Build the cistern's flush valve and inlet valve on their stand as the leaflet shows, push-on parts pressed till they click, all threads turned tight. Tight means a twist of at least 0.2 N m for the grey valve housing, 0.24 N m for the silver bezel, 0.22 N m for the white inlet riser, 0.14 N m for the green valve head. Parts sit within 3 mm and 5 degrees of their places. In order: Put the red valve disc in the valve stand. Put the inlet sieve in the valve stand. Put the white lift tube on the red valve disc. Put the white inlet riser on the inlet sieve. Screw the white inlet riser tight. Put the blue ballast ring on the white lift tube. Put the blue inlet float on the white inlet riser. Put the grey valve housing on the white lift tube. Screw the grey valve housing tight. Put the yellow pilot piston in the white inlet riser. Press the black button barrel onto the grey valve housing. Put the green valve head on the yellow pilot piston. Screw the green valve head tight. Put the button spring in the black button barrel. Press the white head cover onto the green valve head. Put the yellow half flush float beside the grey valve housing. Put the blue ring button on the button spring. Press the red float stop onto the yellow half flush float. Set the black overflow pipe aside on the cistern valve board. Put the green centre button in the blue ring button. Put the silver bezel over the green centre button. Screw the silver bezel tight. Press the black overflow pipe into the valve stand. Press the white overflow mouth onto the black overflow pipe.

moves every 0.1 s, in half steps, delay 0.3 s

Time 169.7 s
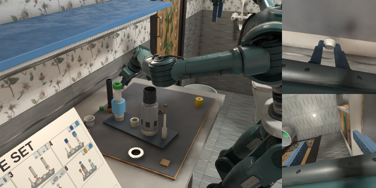C527 R597562571499600500455500411110e660537599 L481629525457584532442501419027e521575434

L510436419
L510436419
L506436421
L502438420
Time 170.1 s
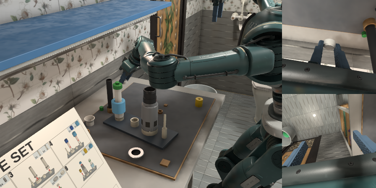C527 R597562570499600500455500411110e660537599 L483616508457584532442501419027e519569416

L494444418
L487454417
L483466415
L481476417
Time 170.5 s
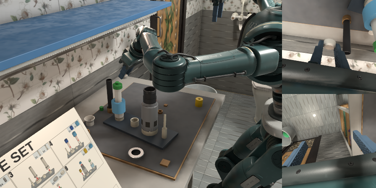C527 R597562570499600500455500411110e660537599 L485602491457584532442501419027e522563400

L483490433
L488500455
L494504478
hold
